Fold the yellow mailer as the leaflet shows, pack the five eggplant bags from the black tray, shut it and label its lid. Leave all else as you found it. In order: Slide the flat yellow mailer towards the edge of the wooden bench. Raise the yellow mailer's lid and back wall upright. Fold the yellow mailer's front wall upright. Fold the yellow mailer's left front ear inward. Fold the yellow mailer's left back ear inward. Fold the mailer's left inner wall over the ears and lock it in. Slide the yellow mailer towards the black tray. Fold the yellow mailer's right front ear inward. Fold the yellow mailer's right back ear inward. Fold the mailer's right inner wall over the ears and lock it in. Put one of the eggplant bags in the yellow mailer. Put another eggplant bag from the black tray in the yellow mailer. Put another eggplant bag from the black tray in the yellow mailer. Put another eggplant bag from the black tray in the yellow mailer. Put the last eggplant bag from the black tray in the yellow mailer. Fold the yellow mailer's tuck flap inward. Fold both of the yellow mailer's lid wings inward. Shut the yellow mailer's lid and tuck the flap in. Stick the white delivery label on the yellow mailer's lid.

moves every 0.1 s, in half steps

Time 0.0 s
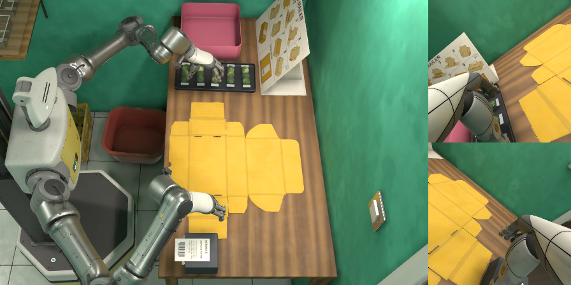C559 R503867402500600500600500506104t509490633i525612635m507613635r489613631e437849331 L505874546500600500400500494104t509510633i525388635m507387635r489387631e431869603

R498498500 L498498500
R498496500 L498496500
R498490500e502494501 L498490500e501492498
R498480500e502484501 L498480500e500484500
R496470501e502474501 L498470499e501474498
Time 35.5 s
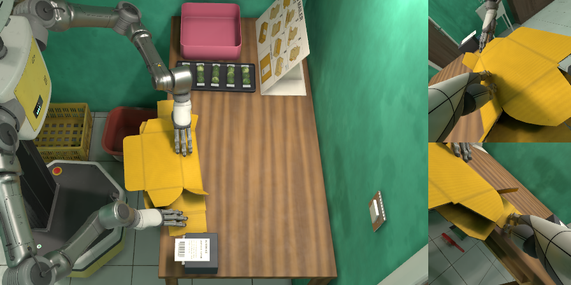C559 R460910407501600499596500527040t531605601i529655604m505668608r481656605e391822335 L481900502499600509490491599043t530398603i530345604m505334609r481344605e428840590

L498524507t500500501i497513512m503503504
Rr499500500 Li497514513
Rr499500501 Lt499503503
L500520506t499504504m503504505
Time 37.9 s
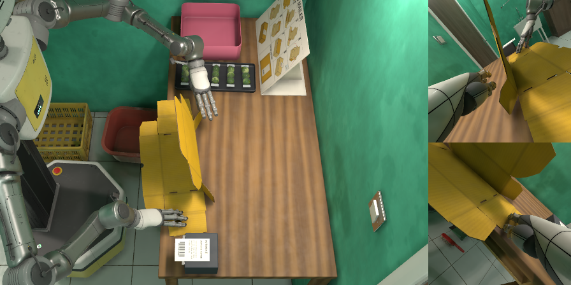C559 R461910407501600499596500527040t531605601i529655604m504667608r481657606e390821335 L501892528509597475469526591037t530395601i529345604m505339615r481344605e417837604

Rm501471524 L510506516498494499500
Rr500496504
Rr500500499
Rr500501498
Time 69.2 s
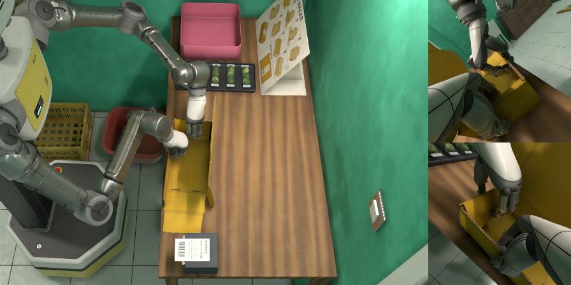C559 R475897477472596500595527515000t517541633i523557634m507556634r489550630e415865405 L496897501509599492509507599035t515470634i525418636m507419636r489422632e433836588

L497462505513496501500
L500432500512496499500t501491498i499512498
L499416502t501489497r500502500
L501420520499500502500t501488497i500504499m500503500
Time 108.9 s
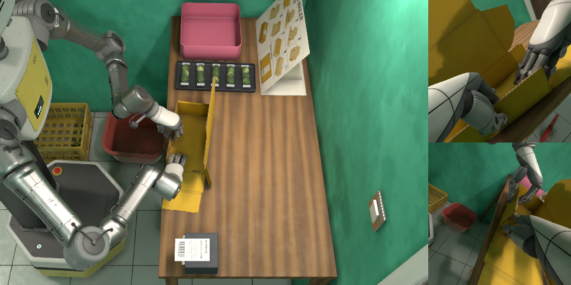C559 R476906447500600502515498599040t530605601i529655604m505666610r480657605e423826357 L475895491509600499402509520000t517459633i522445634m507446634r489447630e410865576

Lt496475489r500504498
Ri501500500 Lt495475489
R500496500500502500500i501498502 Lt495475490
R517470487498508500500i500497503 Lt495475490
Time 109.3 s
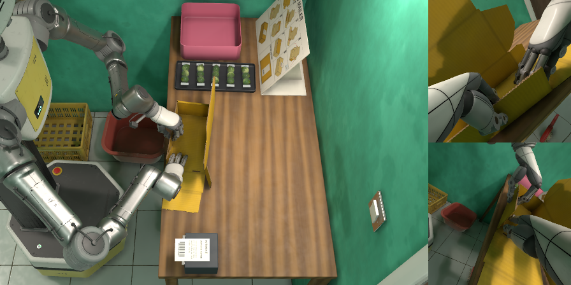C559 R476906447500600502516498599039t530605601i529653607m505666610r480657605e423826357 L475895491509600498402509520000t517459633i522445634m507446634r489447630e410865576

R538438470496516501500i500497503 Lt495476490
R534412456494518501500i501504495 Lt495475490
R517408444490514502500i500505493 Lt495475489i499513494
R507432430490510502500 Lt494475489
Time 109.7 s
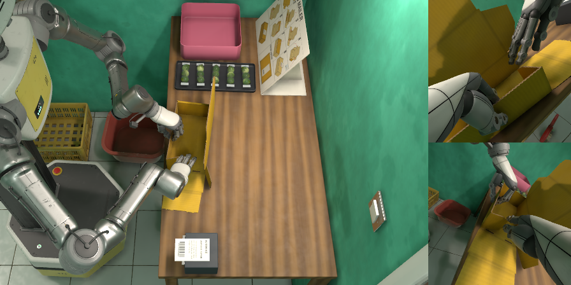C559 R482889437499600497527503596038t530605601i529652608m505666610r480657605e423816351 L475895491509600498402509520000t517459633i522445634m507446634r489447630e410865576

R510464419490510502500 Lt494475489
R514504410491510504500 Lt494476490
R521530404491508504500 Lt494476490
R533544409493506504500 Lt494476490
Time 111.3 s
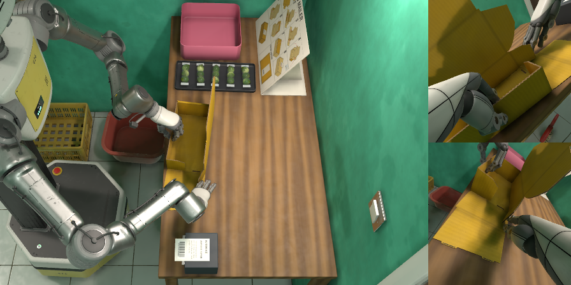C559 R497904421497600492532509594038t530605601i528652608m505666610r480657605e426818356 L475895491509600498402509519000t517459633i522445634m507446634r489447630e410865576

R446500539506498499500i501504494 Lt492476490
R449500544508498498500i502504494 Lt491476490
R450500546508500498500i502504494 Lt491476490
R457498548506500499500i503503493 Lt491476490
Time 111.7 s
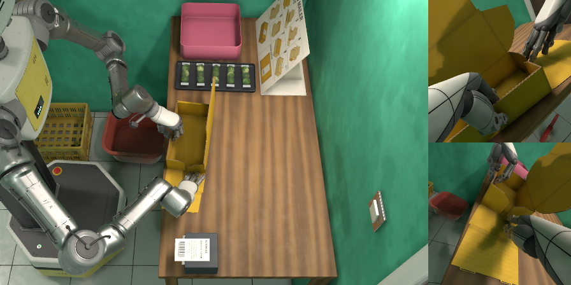C559 R486904429499600497533504594038t530605601i529654606m503665611r480657605e421819352 L475895491509600498402509520000t517459633i522445634m507446634r489447630e410864576

R465498550506498499500i501501497 Lt491476490
R483500556i500500499 Lt491476490
R499504562i499499501m501502498 Lt491476490
R515506560500494500500 Lt491476490
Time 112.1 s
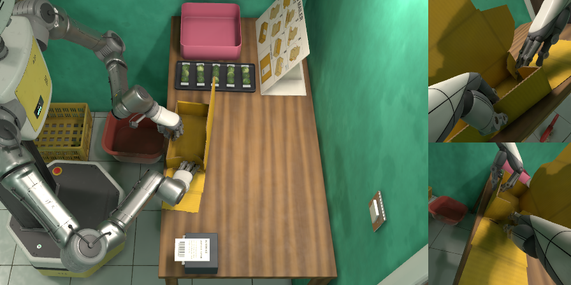C559 R484904441499600499532501595039t530605601i529654604m505666610r481656606e422824355 L475895491509600499402509520000t517459633i522445634m507446634r489447630e410864576

R527506549500490500500i500500501m500501499 Lt491476490
R544504528500480500500 Lt491476490
R556500509500472500500m500499501r500501498 Lt491476489
R543498499500478498500 Lt491476489m499507496
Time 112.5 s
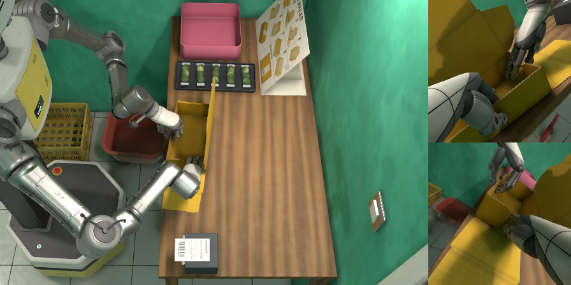C559 R493905446499600499517501599040t530605601i529655605m505666610r483655606e431823364 L475895491509600498402509520000t517458633i522445634m507446634r489447630e410864576

Lt491476489
R502498500500498500500r496502498 Lt491477490
Rr496502498 Lt491477490
Rr496501498 Lt491477490
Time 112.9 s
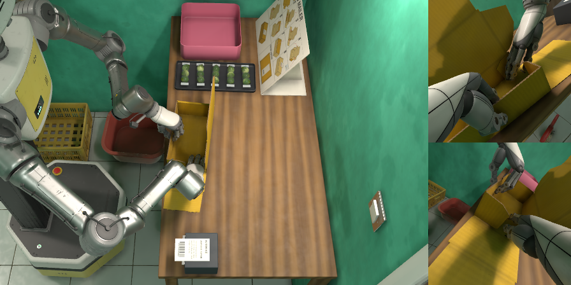C559 R494905446500600499514501599039t530605601i529655605m505665610r483655606e433823366 L475895491509600498402509519000t517459633i522445634m506446634r489447630e410865576

Rr496502497 Lt491477490
Rr495502497 Lt491477490
Rr495501499 Lt491477490
Lt491477490
Rr495501499 Lt491477490
R498494499500504500500r494502498 Lt491477490
R481462490500512500500 Lt491477490
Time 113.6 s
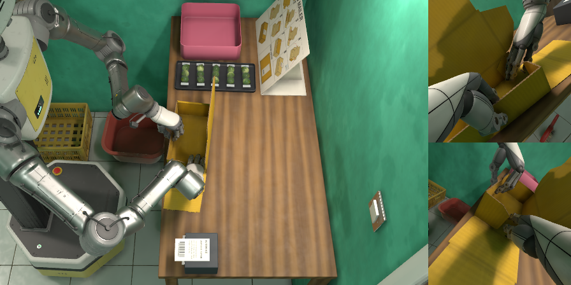C559 R493905446500600499514501599039t530605601i529655605m505665610r482655606e433823366 L475895491509600498402509519000t517459633i522445634m506446634r489447630e410865576

R460424481502520500500r494503497 Lt491477490
R450400465504522499500r496502497e453442421 Lt491477490
R448404451506522499500r499502497e445440421 Lt491476490r500504498
R444428436504520501500r501499500 Lt491477490
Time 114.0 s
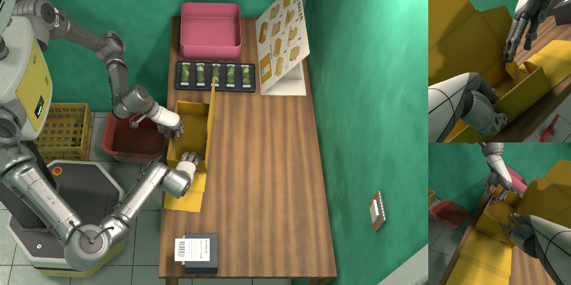C559 R485888439501600501527499596039t530605601i529655605m505665610r477657605e424812352 L475895491509600498402509519000t517459633i522445634m506446634r489447630e410865576

R435454424502520501500r504500500 Lt491477490
R427474415500518502500r504500500 Lt491477490
R422486411499518502500r503499500 Lt491477490
R421490409499518502500r501499500 Lt491477490
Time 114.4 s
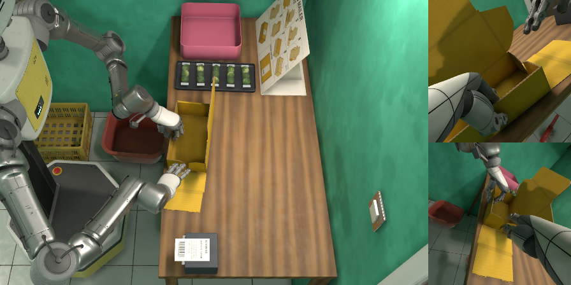C559 R472881422501600501540498592039t530605601i529655605m505665610r481653610e406804337 L475895491509600498402509519000t517459633i522445634m506446634r489447630e410865576

R423492408499516502500r500503495 L497510503t491477490
R434502411497516503500 L497496505497498503500t491477490
R450518416497516503500 L498478507492498502500t491477490
R462534425497516503500 L500462506490500501500t491476490
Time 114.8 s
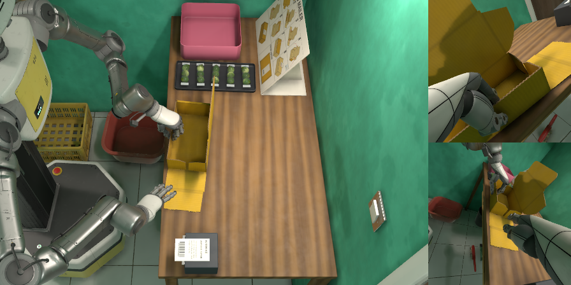C559 R459882403500600500550500586039t530605601i529655605m505665610r481653610e388795328 L475894491508600496402509519000t517459633i523445634m506446634r489447630e410864577

R469544436495514503500 L500456506490500501500t491476490e510486514
R478564454493508504500 L498454509490500501500t491477490
R490580476491502506500 L500456508492500500500t491477490i499515493
R506566509493494504500 L499472504494500501500t491477491
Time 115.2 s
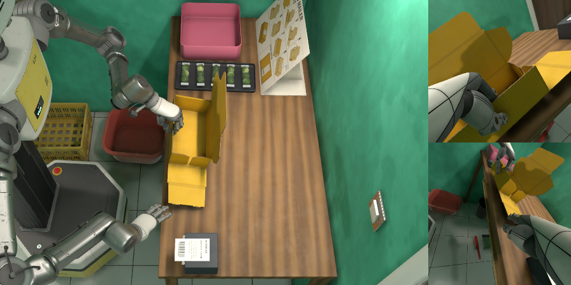C559 R455895392497600496556505583039t530605601i529655605m505665610r481653610e384798327 L475885492508599489402510519000t517458632i523444635m506446634r489448629e411862580

R521540534496488501500 L500488502t491477491
R529522548498484500500 Lt491477490i498514493
R529516550500482500500 Lt491477490
R538494542505476497500 L496512501503500497500t491477490
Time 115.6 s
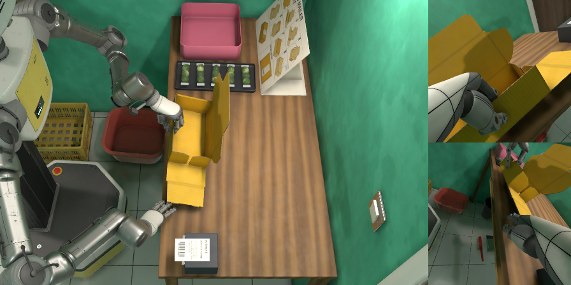C559 R460902400496600494547507588039t530605601i529655605m505665610r481653610e393807331 L475883492507599488402509518000t517458633i524443635m506446634r489447630e411862580

R548468533511472493500 L497530497506500499500t491478490
R550450541516476492500 L497540497508500498500t491478490m500508496
R545446557522484490500e541490516 L497542497510500499500t491478490
R541452570525490492500m500501499 L497542497510500498500t491478490
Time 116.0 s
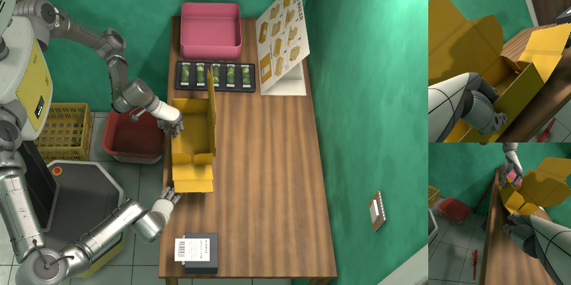C559 R470894410501600505532495595039t530605601i529655605m505665611r481653610e402804335 L475891491508600494402509519000t517458633i525443635m507447634r489450629e410864578

R538462577525492492500 L497538497510500498500t491477490m499506497r500499501
R537474581523492492500 L495526497t491477490
R540478583521492493500m500502497 L498510500t491477490
R536478586519494495500m499502497 Lt491477490
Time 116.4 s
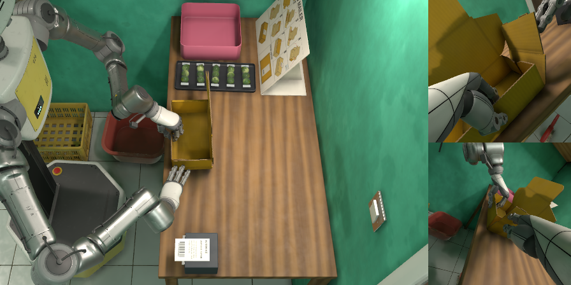C559 R478888426506598521525478594039t530605601i529655605m505665611r481653610e410810340 L475895491509600498402509518000t517458633i524443635m506447634r489449629e409865576

R529476583516496496500e541526533 Lt491477490
R518482555m499502497 Lt491477490
R506492523 Lt491477490
Rm500501499 Lt491477490
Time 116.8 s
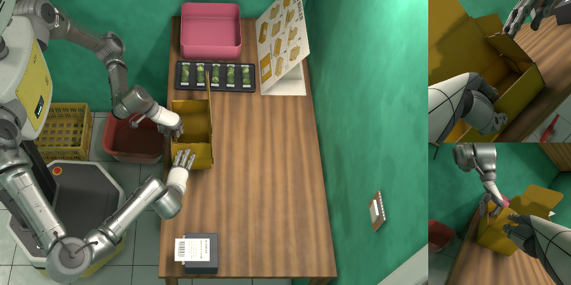C559 R482884438507596528523471593040t530605601i529655605m504666609r481653610e415813345 L475895491509600498402509519000t517458633i524443635m506447634r489449630e410865576

R498498500502500500500m501502499 Lt491477490
R498498500 Lt491477490
Rm501500500 Lt491477490
Rm501501499 Lt491477490
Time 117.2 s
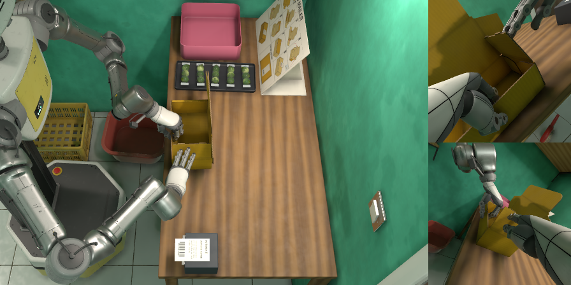C559 R482884438507595529523470593041t530605601i529655605m504668608r481653610e415813344 L475895491509600498402509519000t517458633i524443635m506447634r489449630e410865576

Rm501500499 Lt491477490
Rt500498502i500499501m500499501r499504495 Lt491477490
Rt495481517i499491510m501495506r500504495 Lt491477490
Rt488446534i498477521m501480517r502494506 Lt491477490
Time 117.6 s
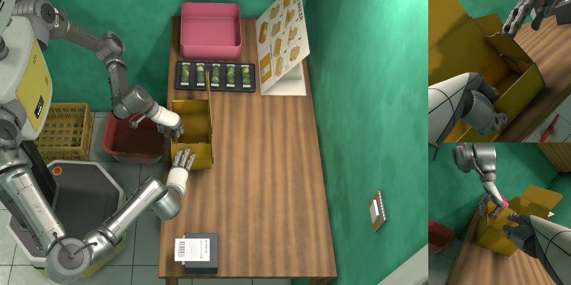C559 R482884438507595529523470593043t529601605i529653607m504667609r481654608e415813344 L475895491509600498402509519000t517458633i524443635m506447634r489449630e410865576

Rt482410533i497467525m502465524r505476517 Lt491477490
Rt483408517i497468520m502460519r506468520 Lt491477490
Rm501466511r505468514 Lt491477490
Ri499489504m501482504 Lt491477490
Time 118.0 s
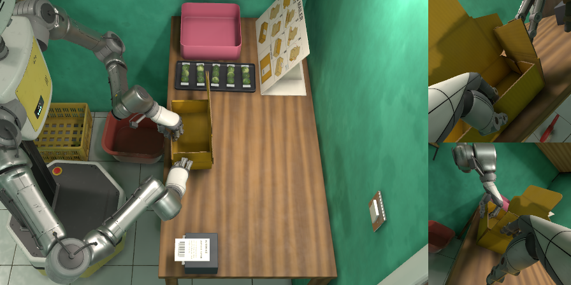C559 R482884438507595529523470593099t511504637i525617633m506623634r487623629e415813344 L475895491509600498402509519000t517458633i524443635m506447634r489449630e410865576

Rt498486497m500487502r501491502 Lt491477490
Rt499492498 Lt491477490
Lt491477490i497515493
Rm500499500 Lt491477490
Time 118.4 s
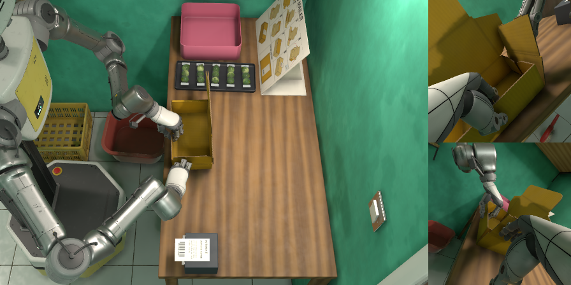C559 R482884438507595529523470593104t509491633i525612635m506610636r488614631e415813344 L475895491509600498402509519000t517458633i524443635m506447634r489449630e410865576

Ri500500501m500502500 Lt491477490
Re491528504 Lt491477490i498516493
Re479552505 Lt491477490
Ri500501500e471566509 Lt491477490
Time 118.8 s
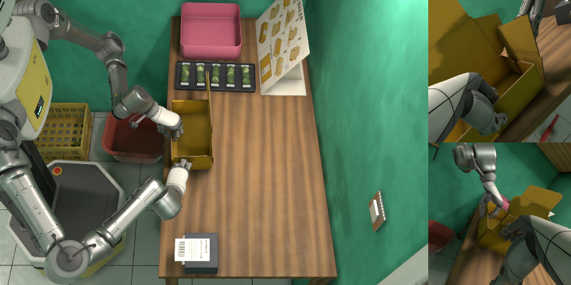C559 R482884438507596529523470593104t509490633i525611635m506612636r488614631e413818345 L475895491509600498402509519000t517458633i524443635m506447634r489449630e410865576

Rm500502499e472566513 Lt491477490i497515493
Re474568519 Lt491477490i497515493
Rm500501500e479552516 Lt491477490
Lt491477490i498517492
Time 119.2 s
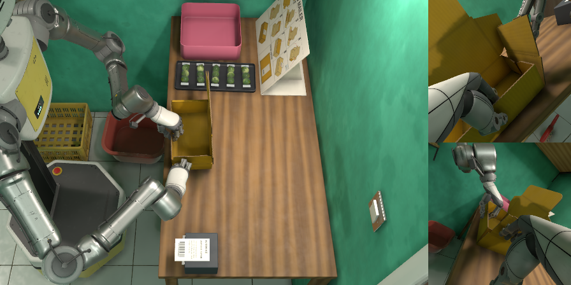C559 R482884438507595529523470593104t509490633i525612635m506613635r488614631e407830347 L475895491509600498402509519000t517458633i523443635m506447634r489449630e410865576

Lt491477490i498516492
Lt491477490
Lt491477490
Rt500503501i500499500m500499500r500498500 Lt491477490
R503496505500498498500t501506501i500496501m500495500r500495500 Lt491477490
R511494510500494498500t501510501i500493501m500492500r500492500 Lt491477490
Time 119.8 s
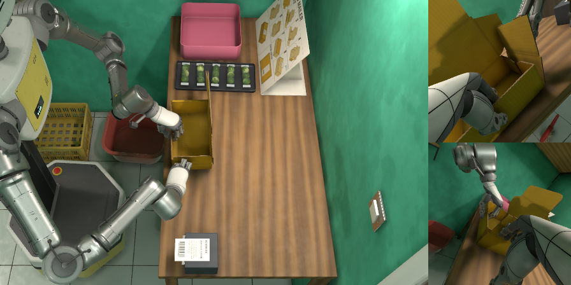C559 R482884438507595529522470593099t509494634i525610636m506610636r488610631e407831347 L475895491509600498402509519000t517458633i523444634m506447634r489449630e410865576

R516492513502492500500t502511500i500491500m500490500r500490500 Lt491477490
R516492513502492500500t502509500i500489500m500490500r500489500 Lt491477490i498517492
R513494511502494500500t501509500i500491500m500490500r500489500 Lt491477490
R515492511502494500500t502509500i500491500m500490500r500489500 Lt491477490i497515493
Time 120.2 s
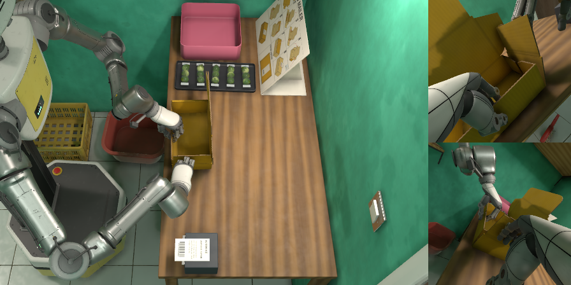C559 R485883440506595530518469593077t511505634i525598636m506598636r489598631e411831350 L475895491509600498402509518000t517459633i528444634m506448634r489449630e410865576

R515492511502492500500t502511500i500490500m500489500r500489500 Lt492475490i495509496m500504498
R514492513501492498500t502510500i500491500m500489500r500489500 Lt492475490i495511496
R514494513501494498500t502510500i500490500m500489500r500489500 Lt491476490i498516493
R516492513502494500500t501509500i500490500m500489500r500489500 Lt491477490i497516493
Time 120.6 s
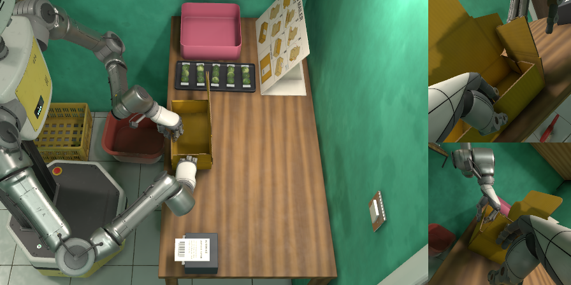C559 R489882443505594532512467594049t513518634i525585636m506582636r489583631e414832353 L475895491509600498402509518000t517459633i529443635m507447634r489449630e410865576

R516492513502492500500t501509500i500489500m500489500r500489500 Lt491477490i496514493
R515492511502492500500t501509500i500489499m500494499r500495500 Lt492476490i494510496
R513492511501494498500t500503500i500494500m500495500r500495500 Lt492476490i494512495
R514492513501494498500t501503500i500495500m500497500r500497500 Lt492476490i495513494
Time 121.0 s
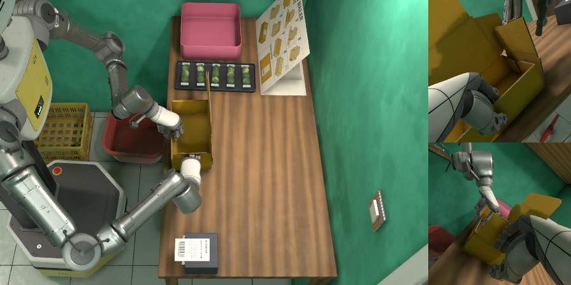C559 R492880445504594534507466594031t515527634i525574636m506573635r489574631e418832357 L475895491509600498402509518000t517459633i525443635m507447634r489449630e410865575

R512494514502494500500i500499500m500499500 Lt492477490i496515493
R510494514502494500500t501509498i500494499m500498499 Lt492477490i497517492
R508494516502496500500t501517496i499491497m500495498 Lt492477490i497516492
R506494517504496499500t501515496 Lt492477490i495514493
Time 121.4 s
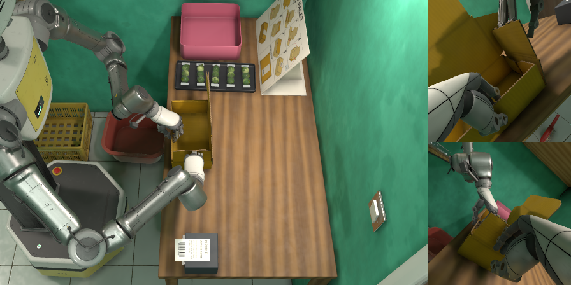C559 R494879448503593536503464593013t517538632i524566634m506569634r489572631e421833360 L475895491509600498402509518000t517459633i529444635m507447634r489449630e410865576

R502494518504496501500t499495502i500504501m500502501 Lt492476490i494511495
R503494520504496501500t498489503i501507502 Lt492476490i494513494
R503494520504498499500m500506502 L499506502t492477490i497516492
R503494520504498499500 Lt492477490
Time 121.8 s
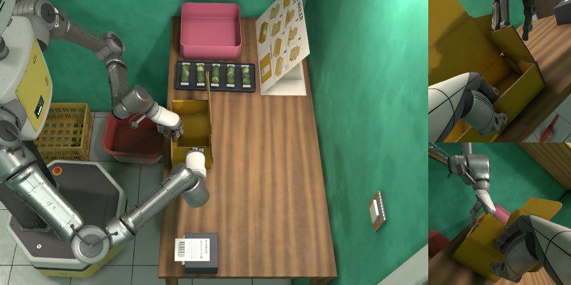C559 R495878452502592539501461592025t515530634i525571635m506572635r489572631e423834363 L475895491509600498402509519000t517459633i527443635m507447634r489449630e410865575

R503496520502496500500 Lt492477490
R503498520498496500500m501502501 Lt492477490i494513494
R503500520492496500500 Lt492476490i493512495m500504498
R503502520487496499500 Lt492476490i494514494
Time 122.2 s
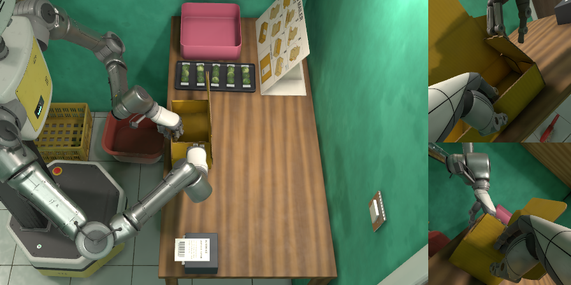C559 R496878456501593537498463593026t515530634i525571635m507572636r489572631e426833366 L475895491509600498402509518000t517459633i525443635m507447634r489449630e410865575

R503504522485496500500m500501500 Lt492477490i496517492
R503506522485498500500 Lt492477491m499504498
R504508524484498500500 L498506500t492477491i494515493
R503508522484496500500 Lt492476490i492511495m499503499
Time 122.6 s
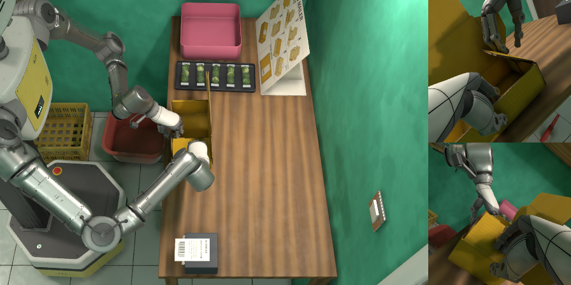C559 R496880460500596527496473596025t515530634i525570635m507571635r489572631e430831370 L475895491509600498402509518000t517459633i526443635m506447634r489449630e410865575

R502508522479498499500 Lt492476490i493514494
R502508524475498498500e533472525 Lt492477490i496518491m500505497
R503510526469500500500i500503501 Lt492477491
R503510526467500498500m499503501 Lt492477490
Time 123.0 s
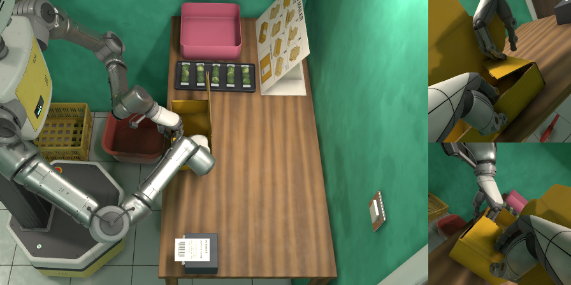C559 R497881463501600508495492600024t515530634i525569635m507571635r489572631e437826374 L475895491509600498402509518000t517459633i528443635m507447634r489449630e409865575

R501508518475500498500 Lt492477490i494516492m499504498
Ri501505502 Lt492476490m499503499
Ri501505501 Lt492476490i494517492
Lt492477491i496519491m500505498
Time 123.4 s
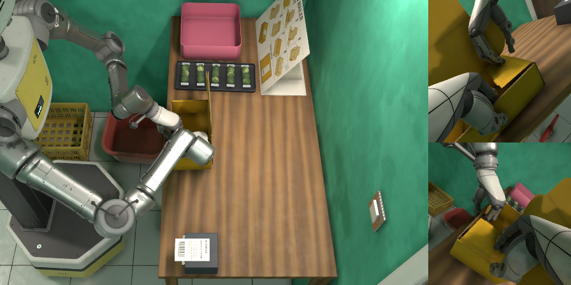C559 R497882465502600501495499600026t515530634i525571636m506574636r489572631e440823378 L475895491509600498402509519000t517458633i523443635m506446634r489449630e409865575

Rm501499500 L500498500500500500500t492477490i498520490
Ri500504501 Lt492477490i499520490
Rm501498499 Lt492477490i497519491
R498502499 L498500500t492477490
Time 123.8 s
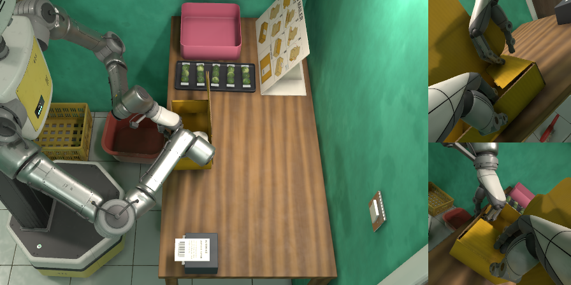C559 R497882465502600501495499600027t515530634i525573636m507572635r489572631e440823378 L475895491509600499402509518000t517459633i524444635m507447634r489449630e410865575

L498498500500500500500t492477490m499504498
Ri500502500 Lt492477490i496518491
Lt492477490
Lt492477490m500505497
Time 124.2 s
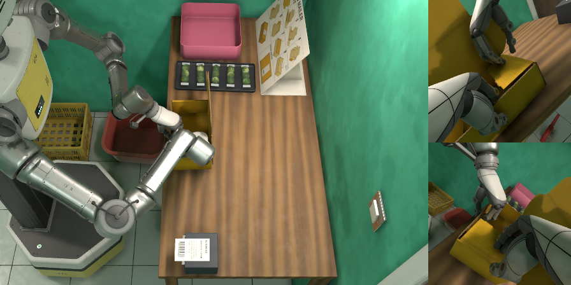C559 R497882465502600501495499600026t515530634i525573635m507572635r489572631e440823378 L475895491509600499402509518000t517459633i527444635m506447634r489449630e410865575

Lt492476490i494515492
Ri500501500 L498498500500500500500t493476490i494515493
L498498500t493476490i495517492m499504498
Lt492477490i497519490
